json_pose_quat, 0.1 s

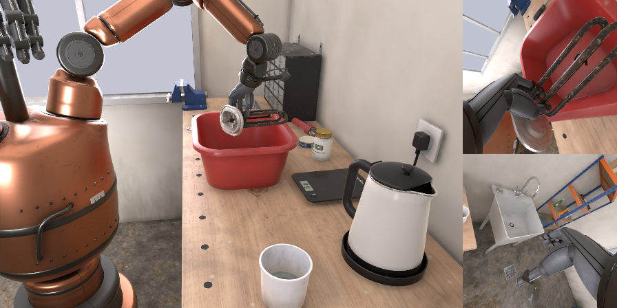R 477 -144 506, 0 0 -100, 97 -24 0, 81, tips 13 -10 103, 18 89 104, 3 90 105, -11 90 102. L 360 436 222, 16 -23 -96, 93 -28 22, 9, tips 12 -27 104, 18 -48 105, 3 -48 104, -11 -45 102. Camera 915 -321 563, -56 71 -43, 79 62 -1
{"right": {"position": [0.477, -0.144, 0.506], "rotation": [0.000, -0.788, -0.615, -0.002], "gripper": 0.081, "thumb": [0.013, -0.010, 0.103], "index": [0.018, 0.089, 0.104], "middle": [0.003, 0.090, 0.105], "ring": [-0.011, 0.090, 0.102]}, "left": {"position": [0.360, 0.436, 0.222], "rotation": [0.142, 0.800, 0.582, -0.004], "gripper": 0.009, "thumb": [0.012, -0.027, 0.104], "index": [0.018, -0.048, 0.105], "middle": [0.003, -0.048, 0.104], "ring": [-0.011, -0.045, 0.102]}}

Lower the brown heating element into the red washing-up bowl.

{"right": {"position": [0.477, -0.144, 0.507]}, "left": {"position": [0.318, 0.468, 0.215], "rotation": [0.141, 0.756, 0.639, 0.006], "gripper": 0.000, "thumb": [0.013, -0.044, 0.098], "index": [0.017, -0.038, 0.100], "middle": [0.003, -0.044, 0.102], "ring": [-0.010, -0.042, 0.101]}}
